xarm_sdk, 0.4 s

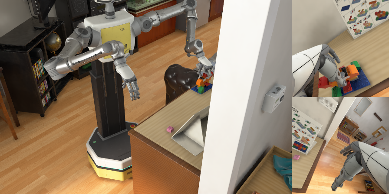R 660 -200 358, 0 0 -100, 100 0 0, 104, tips 9 -10 133, 25 112 135, 7 113 135, -11 113 131. L 471 497 119, 1 -5 -100, -97 -24 0, 21, tips 15 -24 122, 17 -75 124, 7 -48 70, -11 -46 62. Base. Camera 1773 -791 1187, -70 43 -57, 53 85 -2
right.set_servo_cartesian([660.2, -199.5, 357.5, -179.9, 0.1, 90.0])
right.set_gripper_position(850)
right.move_thumb(8.8, -10.0, 133.1)
right.move_index(24.9, 112.2, 134.9)
right.move_middle(6.5, 112.7, 135.3)
right.move_ring(-11.4, 113.1, 131.3)
left.set_servo_cartesian([471.1, 497.3, 118.7, 179.8, -2.6, -76.1])
left.set_gripper_position(176)
left.move_thumb(15.3, -23.9, 122.0)
left.move_index(17.3, -75.4, 123.6)
left.move_middle(6.9, -47.8, 69.5)
left.move_ring(-10.7, -45.6, 61.7)
base.move(0.0, 0.0, 0.0)

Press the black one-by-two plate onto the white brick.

right.set_servo_cartesian([660.1, -199.6, 357.3, -179.9, 0.1, 90.0])
left.set_servo_cartesian([426.5, 488.3, 143.4, 179.7, -2.5, -76.1])
left.set_gripper_position(283)
left.move_thumb(13.3, -15.7, 125.0)
left.move_index(15.9, -85.9, 126.7)
left.move_middle(6.9, -47.3, 79.4)
left.move_ring(-10.7, -43.9, 70.0)
base.move(-0.1, 0.1, 0.0)
